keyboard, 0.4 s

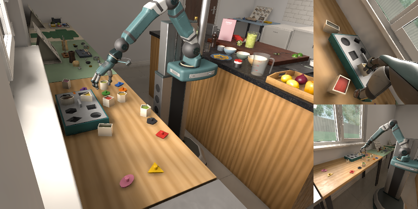R -267 520 1136, -11 99 12, -75 -1 -67, 61, tips 15 9 125, 24 85 125, 7 85 125. Base. Camera 643, 3 48 88, 100 -5 0

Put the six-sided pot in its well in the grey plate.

> d75 f15 w44 i2 q5 j3
